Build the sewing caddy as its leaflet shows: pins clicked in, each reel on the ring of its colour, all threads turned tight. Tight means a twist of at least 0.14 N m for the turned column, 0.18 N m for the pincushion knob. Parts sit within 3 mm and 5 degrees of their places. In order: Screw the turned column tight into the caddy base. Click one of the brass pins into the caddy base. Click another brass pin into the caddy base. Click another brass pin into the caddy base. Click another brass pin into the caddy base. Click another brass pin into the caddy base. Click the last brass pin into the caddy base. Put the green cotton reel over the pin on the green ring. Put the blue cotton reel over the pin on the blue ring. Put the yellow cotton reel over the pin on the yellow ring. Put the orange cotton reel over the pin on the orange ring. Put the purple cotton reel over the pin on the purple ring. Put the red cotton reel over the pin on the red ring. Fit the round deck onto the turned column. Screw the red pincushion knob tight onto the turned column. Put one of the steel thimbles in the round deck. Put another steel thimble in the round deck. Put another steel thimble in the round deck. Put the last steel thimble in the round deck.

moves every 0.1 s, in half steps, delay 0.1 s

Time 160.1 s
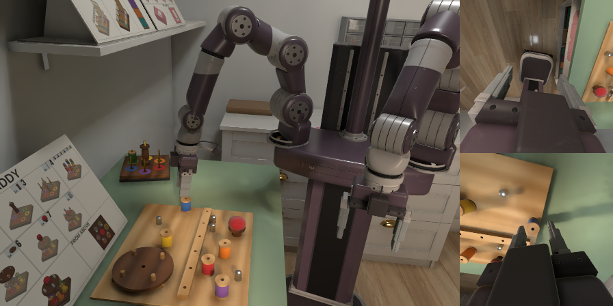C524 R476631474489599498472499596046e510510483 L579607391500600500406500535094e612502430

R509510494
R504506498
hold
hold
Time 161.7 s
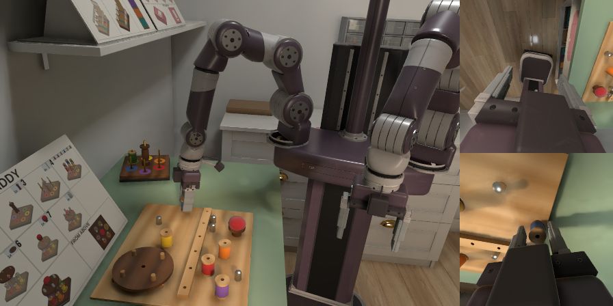C524 R477642473490599497471500596035e504518480 L579607391500600500406500535094e612502430

R502498501500500500465
R502498501
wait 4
R502498504
hold
hold
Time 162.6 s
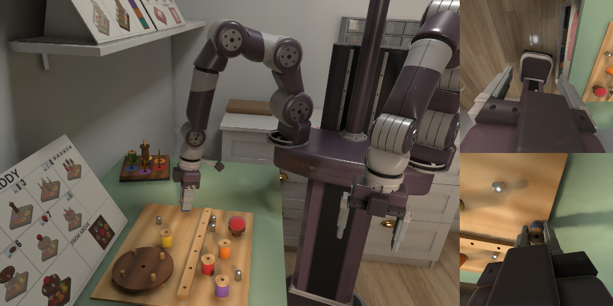C524 R477642473490599497471500596031e503518481 L579607391500600500406500535094e612502430

hold
R502492501
R497488505
R487484518500502500500
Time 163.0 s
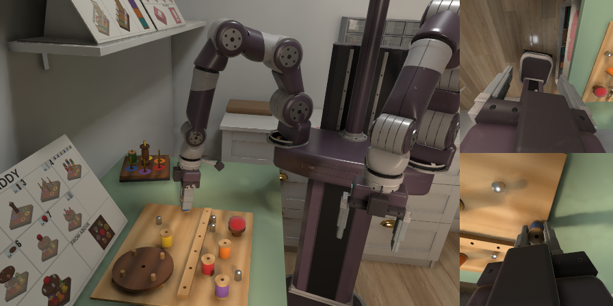C524 R477641473490599497471500596031e504518481 L579607391500600500406500535094e612502430

R473480533
R455474550500502500500
R441472565500504500500
R432468573500504500500
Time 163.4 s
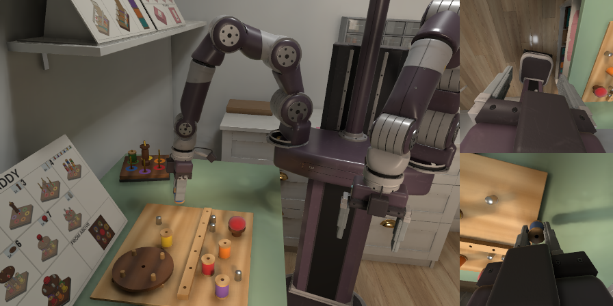C524 R467636483491600497473500596031e502516488 L579607391500600500406500535094e612502430

R429466576502504501500
R429466576502506501500
R429468576
R429466576502504501500
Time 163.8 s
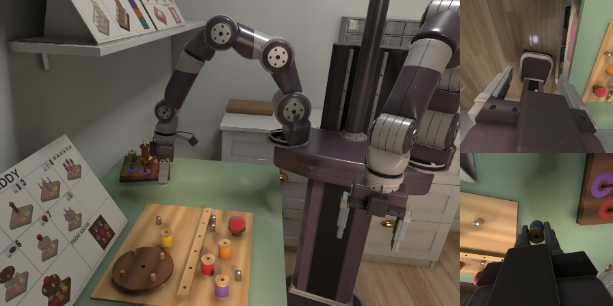C524 R454631496491600497476501597031e500516495 L579607391500600500406500535094e612502430

R429466576502506501500
R429468576
R429472576502504501500
R428476578502504501500
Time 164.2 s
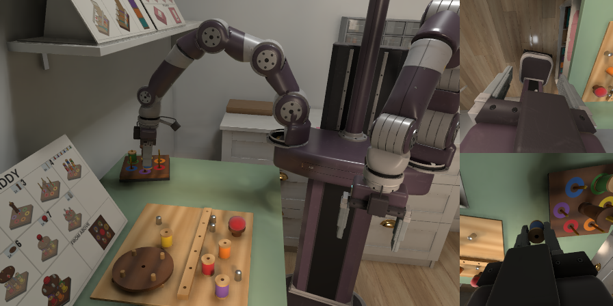C524 R438625512491600497479501598031e495519504 L579607391500600500406500535094e613502430

R428482578502504504500
R438490570502504504500
R453494558501504503500
R468498541
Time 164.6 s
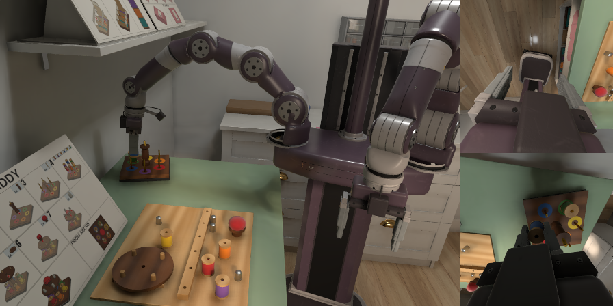C524 R424622527491600498481500598031e488528512 L579607391500600500406500535094e613502430

R481500523502502501500
R491502511
R498502503
hold
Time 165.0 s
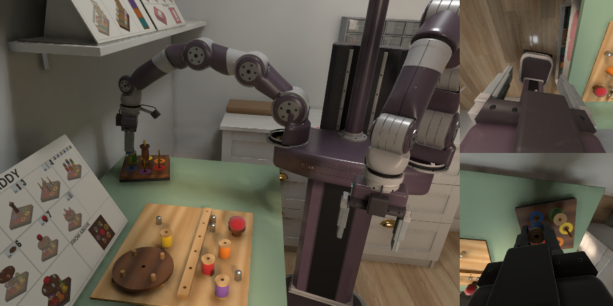C524 R419622531490600499482500598031e485533515 L579607391500600500406500535094e613502430

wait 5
R503498499
hold
hold
R501504498499500502500
R501512498
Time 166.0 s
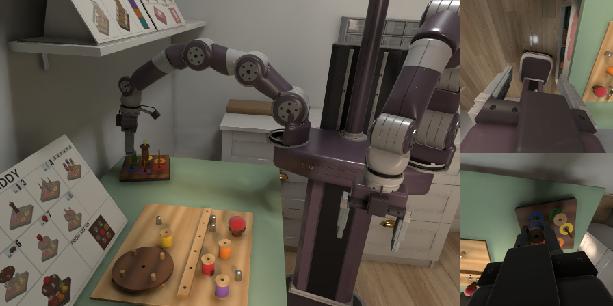C524 R419623531490599498482500598031e485534515 L579607391500600500406500535094e613502430

R501516498501500503500
R500516500501500503500
R503522499
R502532501
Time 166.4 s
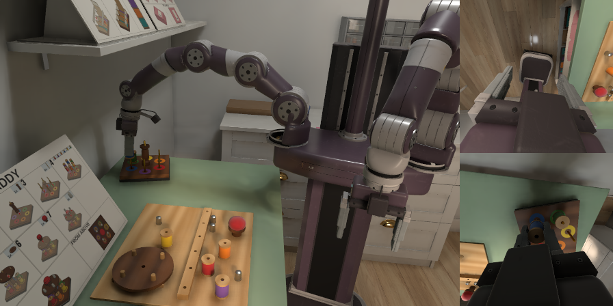C524 R419627531489599498483500598031e484535515 L579607391500600500406500535094e613502430

R502538501
R502542501
R502534501
R503524499
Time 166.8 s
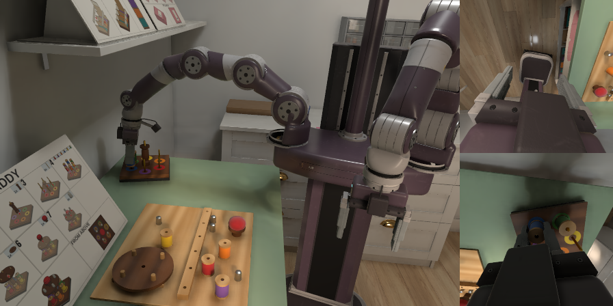C524 R419635531489599498483500598031e482540515 L579607391500600500406500535094e613502430

R502512501
hold
hold
hold
R502502501500500500510
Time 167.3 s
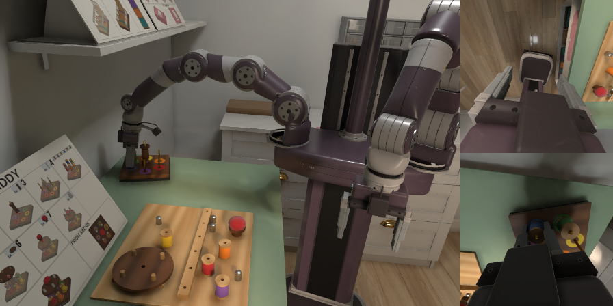C524 R419637531489599498483500598031e482542515 L579607391500600500406500535094e613502430

R502502501500500500509
hold
hold
R503488499
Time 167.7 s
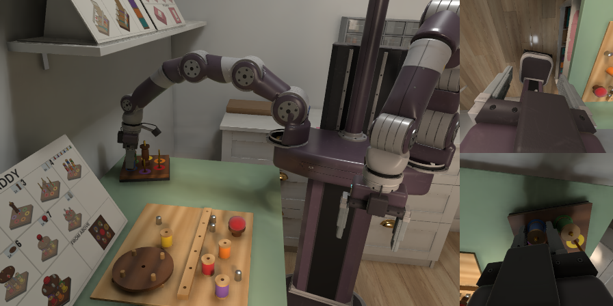C524 R419638531489599498483500598040e482543516 L579607391500600500406500535094e613502430

R503476499
R503468499
R503464499
R508466491
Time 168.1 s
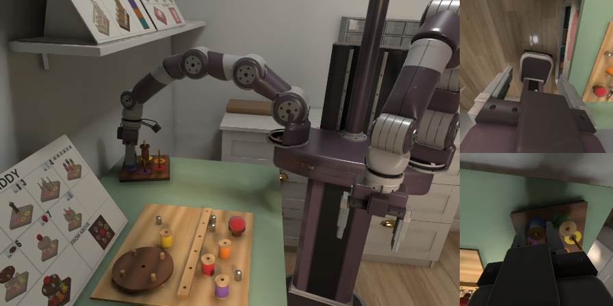C524 R419633531489599498483500598040e483539515 L579607391500600500406500535094e613502430

R517470476500502500500
R529472452500506500500
R541474429500510500500
R548478410498512499500
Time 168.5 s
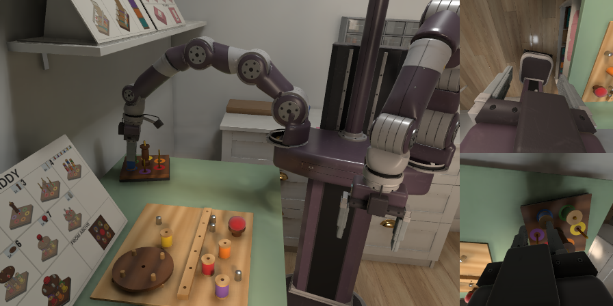C524 R425627521488599499486499599040e487529509 L579607391500600500406500535094e613502430

R552486400498514499500
R551494398498514499506
R552498396498514499500
R552500396499514497500
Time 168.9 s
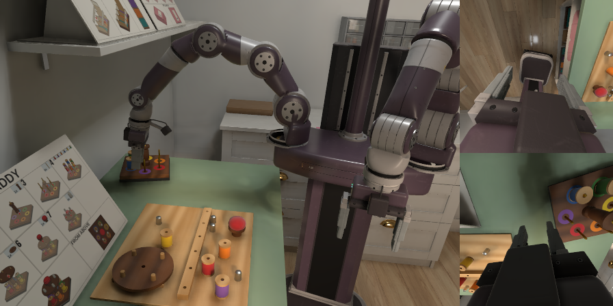C524 R434625503488599500495499600046e492522501 L579607391500600500406500535094e613502430

R551502395499516497500
R552504393498516499500
R552504393498516499500
R552504396498514499500
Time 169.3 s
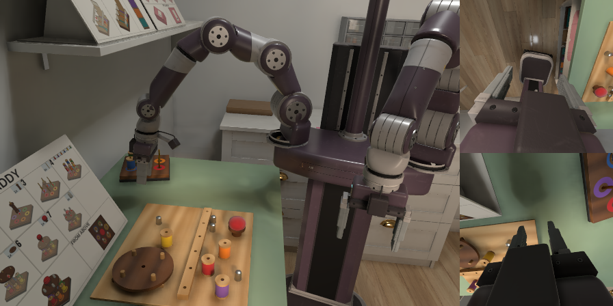C524 R446626478489599502508499600046e498517485 L579607391500600500406500535094e612502430

R552506396498514499500
R552508396498514499500
R552508393497514498500
R552508393497514498500
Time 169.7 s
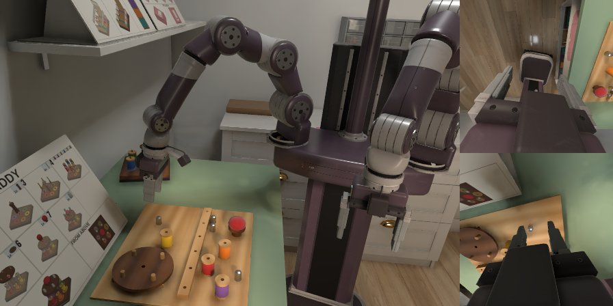C524 R457628456489599503518499598046e503516473 L579607391500600500406500535094e612502430

R552510396498514499500
R550510404498512499500
R540510419498510499500
R528510442
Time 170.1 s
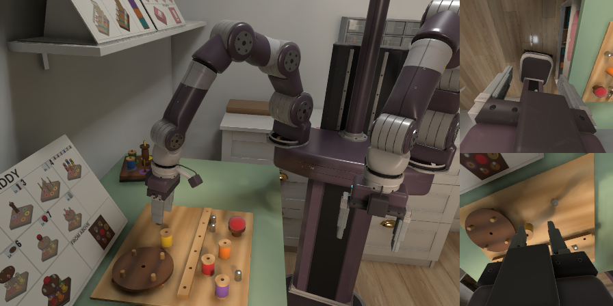C524 R467630437490599504527499596046e508519461 L579607391500600500406500535094e613502430

R517510468497504501500
R508508486
R505506496
R503504499
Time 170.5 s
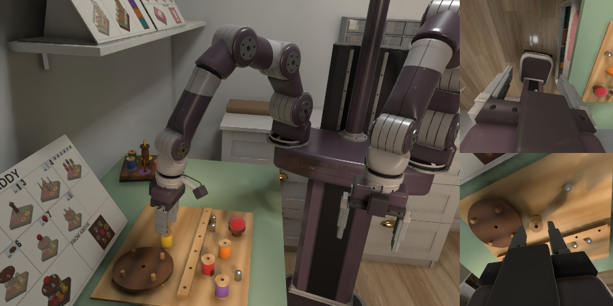C524 R469632432490599503529500596046e509521458 L579607391500600500406500535094e613502430

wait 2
R502498501
hold
R502502501
R503510499
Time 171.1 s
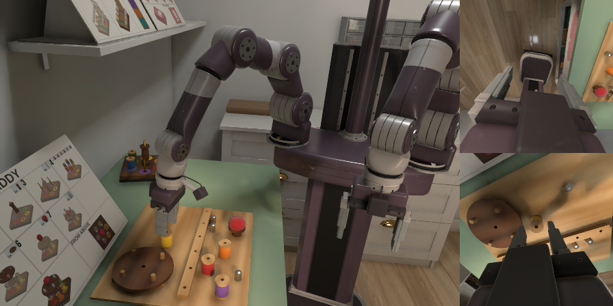C524 R469633432490599503529500596046e508521458 L579607391500600500406500535094e613502430

R503522499
R501534498
R500536500
R502528501500500500500
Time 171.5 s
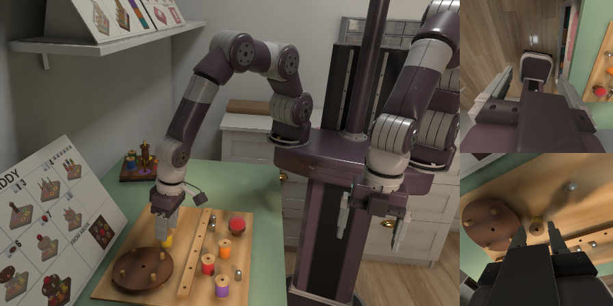C524 R469639432490599503529500596046e506526456 L579607391500600500406500535094e613502430

R503516502
R503506502
hold
hold
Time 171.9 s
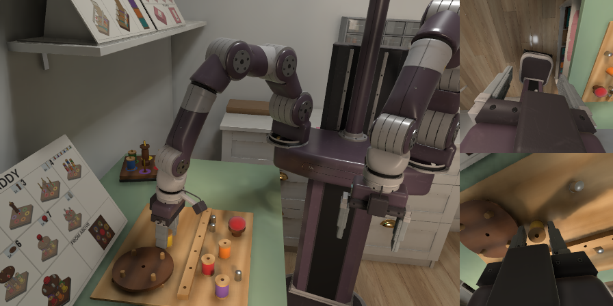C524 R469642432490599503529500596046e505527455 L579607391500600500406500535094e613502430

R502498501500500500460
R502498501500500500460
R503498499500500500465
hold
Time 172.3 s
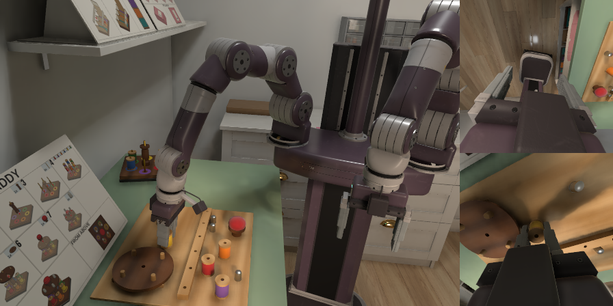C524 R469642432490599503529500596031e505528455 L579607391500600500406500535094e613502430

hold
hold
R501492503
R499486509
R498480527500502500500
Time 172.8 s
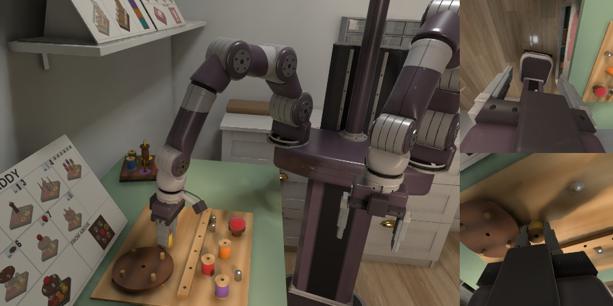C524 R469641432490599503529500596030e505527456 L579607391500600500406500535094e613502430

R494474548500504500500
R488468573500506500500
R483464593500508500500
R481462603500512500500
